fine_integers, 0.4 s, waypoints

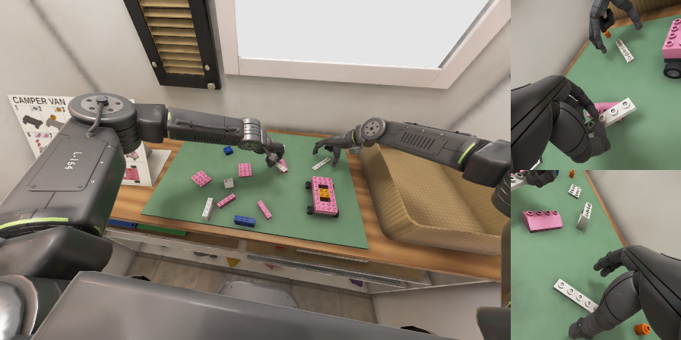R 609 -187 54, -11 9 -99, 70 72 -1, 75, tips 12 -4 104, 20 83 105, 5 83 105, -9 34 55, -18 33 49. L 543 -2 69, -7 -11 -99, -83 56 0, 4, tips 14 -26 91, 15 -50 92, 5 -36 54, -8 -34 50, -18 -34 44. Base. Head 8 51. Camera 130 11 539, 62 9 -78, 15 -99 0
60918,-18654,5360,-11321,-27861,-721,7473,1234,-424,10413,1963,8336,10495,478,8282,10466,-854,3399,5524,-1792,3323,4935,54256,-240,6862,14175,-26734,908,442,1417,-2615,9069,1504,-4989,9200,539,-3646,5447,-820,-3373,4975,-1818,-3433,4435,0,0,0,1481,8949

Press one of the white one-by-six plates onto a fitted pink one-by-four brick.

61245,-18731,4770,-11590,-27849,-772,7492,1245,-512,10405,1960,8349,10492,472,8307,10530,-858,3348,5559,-1801,3323,5029,47631,-8594,8774,5984,-29497,460,0,1491,-3326,8739,1633,-4329,8874,538,-3696,5342,-822,-3425,4871,-1806,-3484,4330,-1,1,0,1463,8947
